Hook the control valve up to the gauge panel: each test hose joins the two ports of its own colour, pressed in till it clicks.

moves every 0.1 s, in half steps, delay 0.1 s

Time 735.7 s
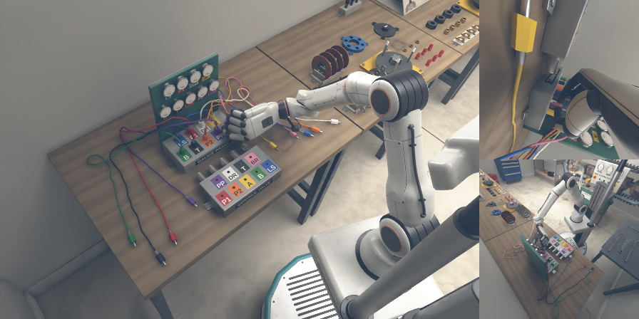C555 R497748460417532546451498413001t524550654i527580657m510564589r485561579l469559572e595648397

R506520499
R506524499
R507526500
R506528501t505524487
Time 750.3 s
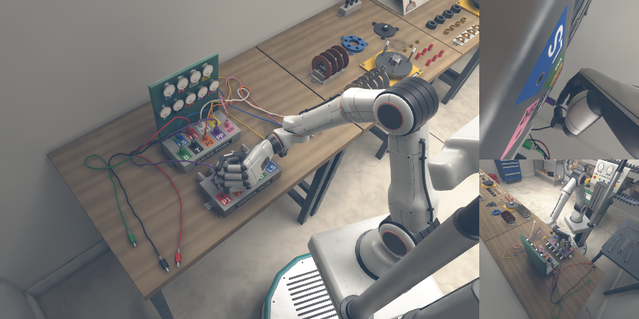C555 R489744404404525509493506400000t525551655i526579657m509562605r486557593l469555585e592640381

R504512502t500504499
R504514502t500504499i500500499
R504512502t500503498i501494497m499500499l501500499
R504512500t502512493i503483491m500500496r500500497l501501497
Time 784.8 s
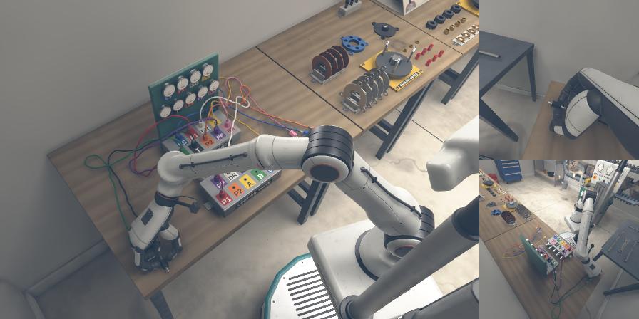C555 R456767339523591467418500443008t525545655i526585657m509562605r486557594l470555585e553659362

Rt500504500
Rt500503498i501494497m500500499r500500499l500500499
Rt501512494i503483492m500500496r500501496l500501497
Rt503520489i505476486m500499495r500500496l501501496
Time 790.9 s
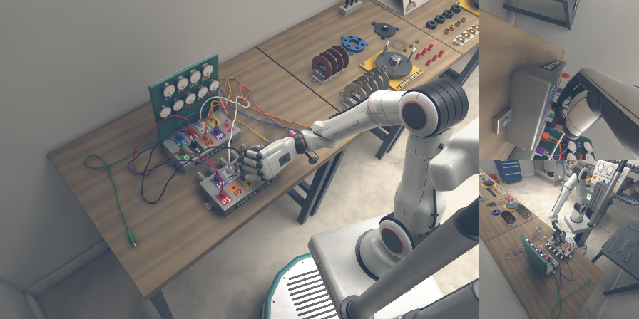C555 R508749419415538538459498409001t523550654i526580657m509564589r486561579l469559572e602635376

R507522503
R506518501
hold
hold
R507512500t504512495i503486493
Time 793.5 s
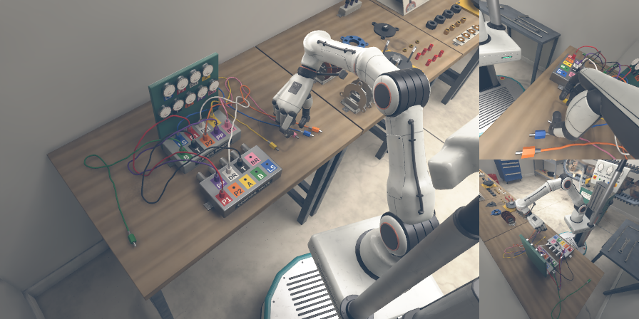C555 R559751456515596479430495429020t524538655i524596656m509562605r486557594l470555584e599655406

R482524547490504480500
R488524526
R495518508500500496500
hold
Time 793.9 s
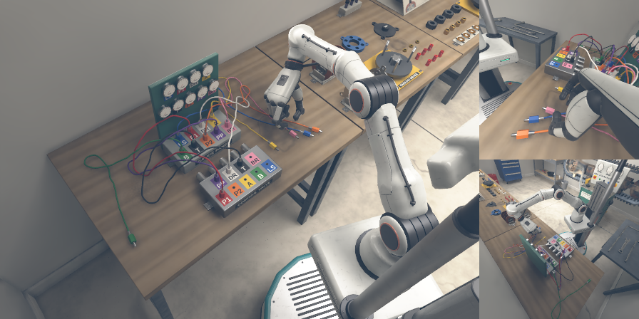C555 R556756466527591470428499431020t524538655i524596656m509562605r486557594l469555584e593672418

hold
hold
hold
R506518494t500505500i500495500
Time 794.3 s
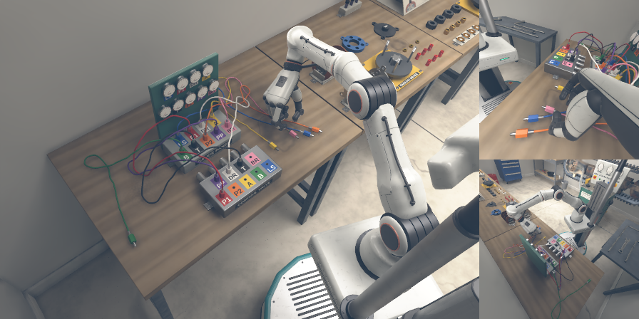C555 R556757466528591470428500431020t524538655i524596656m509562605r486557594l470555584e593672418

R511536491500498500500
R513544487i500495500
R511538488i500495500
R510528489t500501500
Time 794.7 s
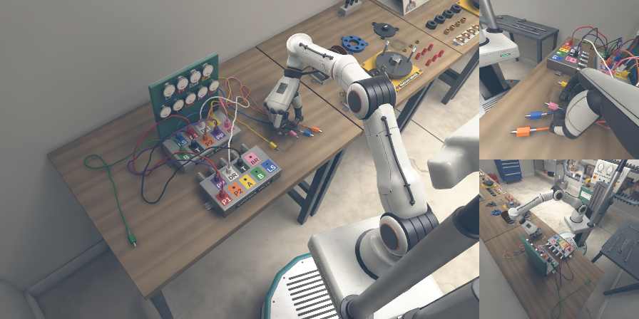C555 R557763465529591470428500430013t524542655i524592656m509561605r486557594l470555584e593673419

R507516493t500502500i500495500
R504506495t501503500i501495500
Ri501495500
Rt500502501i500501500
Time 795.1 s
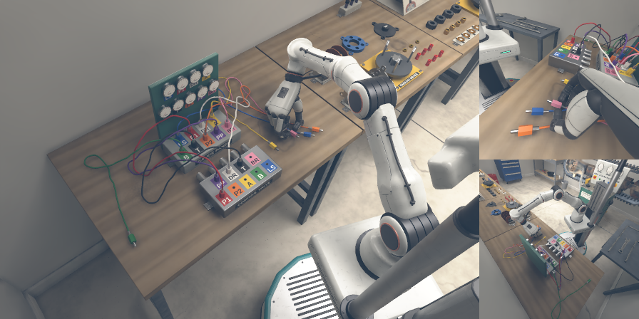C555 R559767464528591471428500430007t524546654i525586657m509561605r486557594l469555584e593672419

Rt500501500i500497498
Rt501509497i502489495m500500497r500501497l501501497
Rt502517493i504481490m500500495r500500496l501501496
Rt502524489i504477487m500500495r500500496
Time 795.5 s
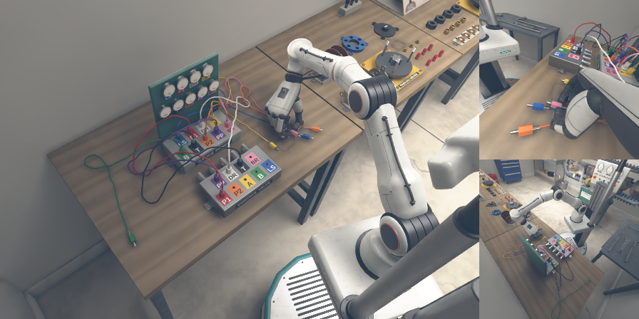C555 R559767464528591471428500430003t525548653i526582655m509561603r486557592l470556583e593672419

Rm500500495r500500496l501501496
Ri502479489m500500496r500500496
Rt503525488m500500496r500500496l500501497
Ri503479488m500500496r499501496l500501497
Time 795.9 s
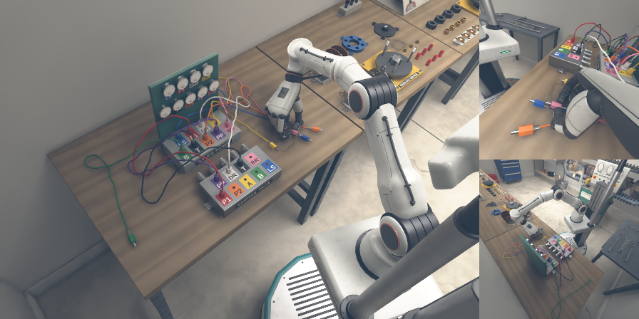C555 R559767464528591471428500430001t525548653i528579654m509562597r486557587l470557578e593672419

Ri503478488m500500496r499501496l500501497
R501498497m500500496r500501496l500501497
R500492496t503526487m500501497r500501497l500501497
R499478494502500503500
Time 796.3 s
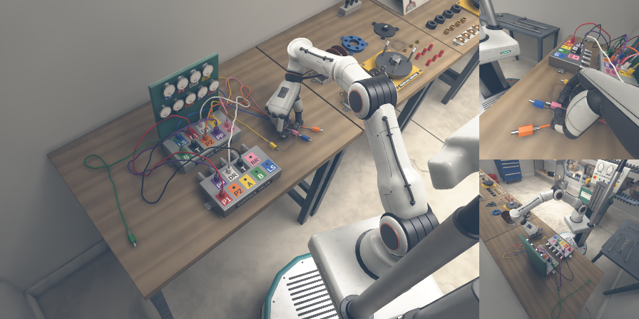C555 R559767463528591471428500430001t525548654i527579655m509562591r486558582l469559574e593672419

R496462490505498508500t504527486i504477486m500502498r499502498
R488450481511498517500
R479448471517496527500
R471452461525494536500
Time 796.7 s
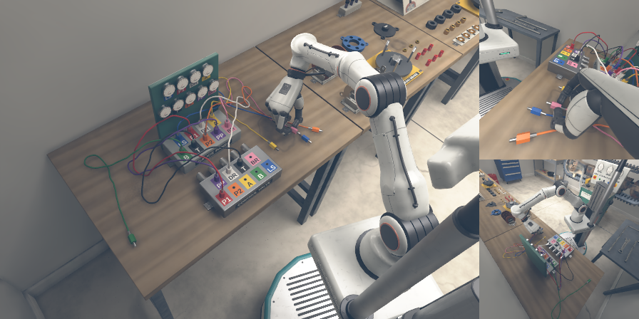C555 R556759461520595477429498429002t524548655i526579655m509564589r485560580l469559572e595665414

R467460455529494543500
R465466451530492547500
R464466450531492549500
R464466450531492549500
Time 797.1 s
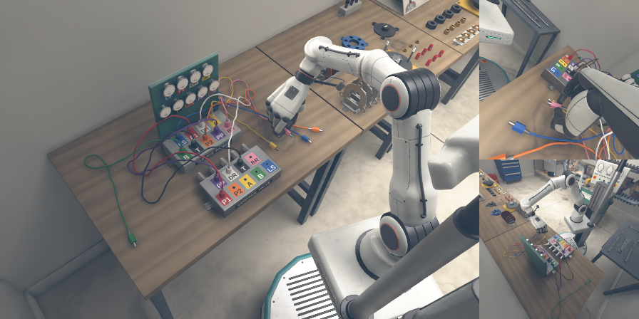C555 R546751452489599499436492424002t525549655i526579655m509564589r485560580l469559572e601646397

R463466448532492551500
R462468451531492549500
R462470451531492549500
R464470450531492549500
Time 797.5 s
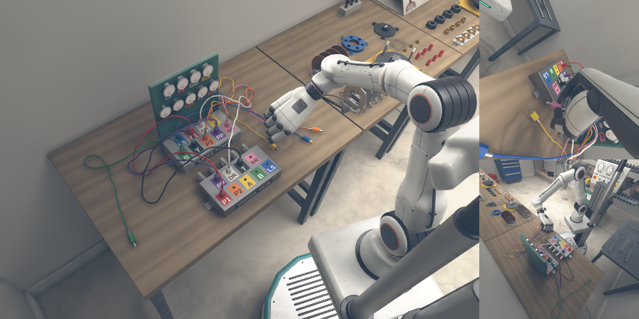C555 R536744443454587521444490418002t525549655i526579655m509564589r485560580l469559572e608635379

R464470450532492551500
R462470451532490551500
R461472453531490549500
R463482460526492545500
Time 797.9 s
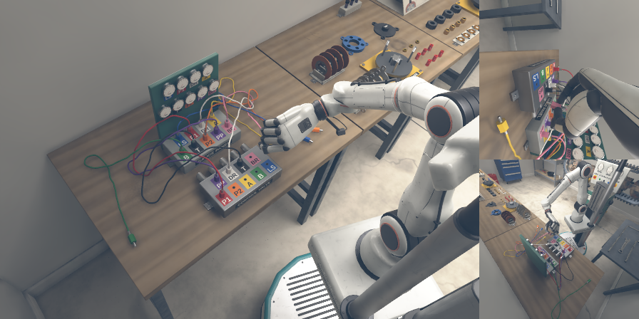C555 R526736432426558535453492412002t525549655i526579655m509564589r485560580l469559572e611631367

R465492470522494538500
R466504483514494526500
R472512494510496515500
R481514500
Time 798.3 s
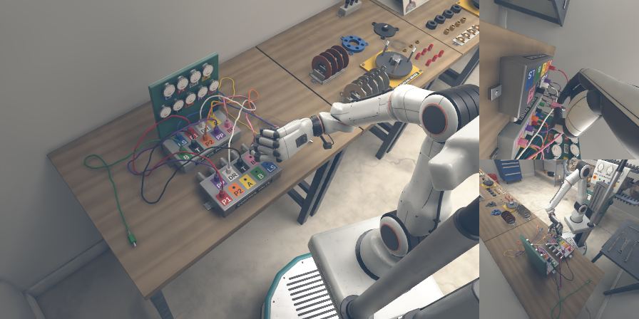C555 R518734427414533538458494410002t525549655i526579655m509564589r485560580l469559572e610632369

R492510503
R497506502
hold
hold
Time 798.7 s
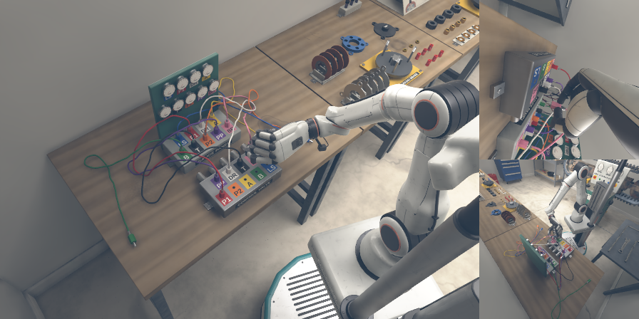C555 R515736428413531538458495409002t525549655i526579655m509564589r485560580l469559572e608634373

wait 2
R503512498498500501500
R504528500497500502500
R504536500497500502500
R506530499496498500500
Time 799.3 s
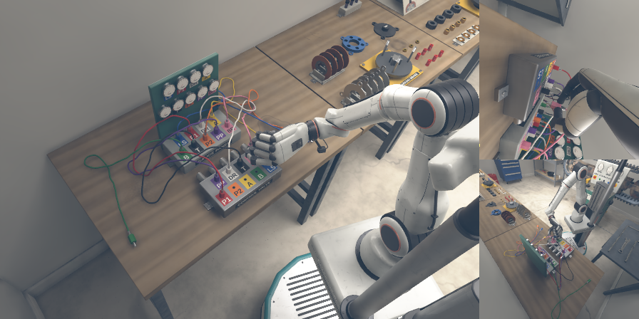C555 R516739428413531538458493409002t525549655i526579655m509564589r485560580l469559572e607635376

R505518497
hold
hold
hold
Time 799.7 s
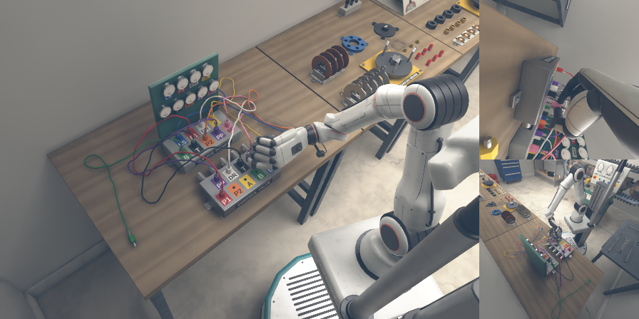C555 R516744427412532536459491409002t525549655i526579655m509564589r485560580l469559572e605637381

R500506500502502499500
R500514500
R503518498
R507518496
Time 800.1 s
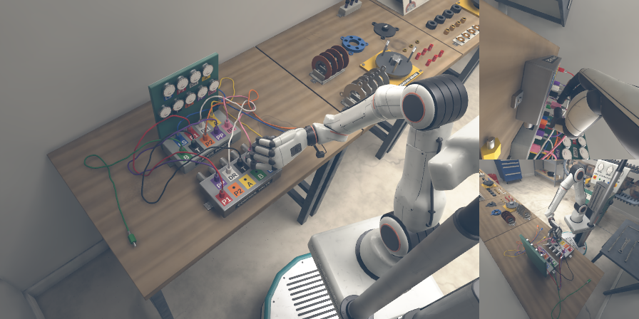C555 R516746427413532537458492409002t525549655i526579655m509564589r485560580l469559572e605637382

R506514499
hold
hold
R503512501
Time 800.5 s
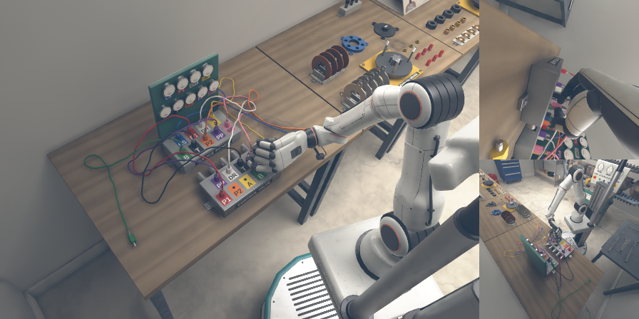C555 R516748427413532537458492409002t524549655i526579656m509564589r485560580l469559572e604638383

R506520501
R506522501
R506524501
R503522501
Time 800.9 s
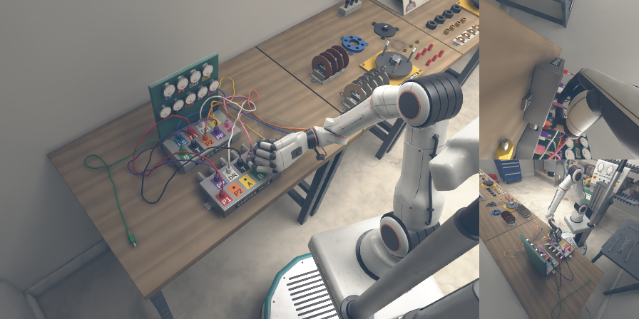C555 R517749428413532537459492409000t521550654i526580657m509564589r485560580l469559572e604639385

hold
hold
R503510501t504513494i503487493
R506506499t500500499i500499500
